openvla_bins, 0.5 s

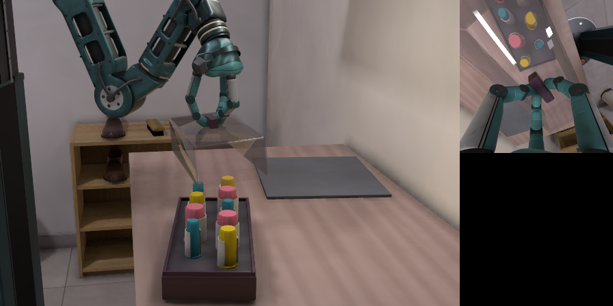R -27 -67 1175, -3 95 30, -65 -25 72, 11, tips 0 -9 146, 20 12 152, -8 4 147. Base. Camera 1279, 1 -96 -29

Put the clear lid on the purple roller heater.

129 148 54 128 156 138 0 128 128 128 128 128 128 128 128 128 128 128 128
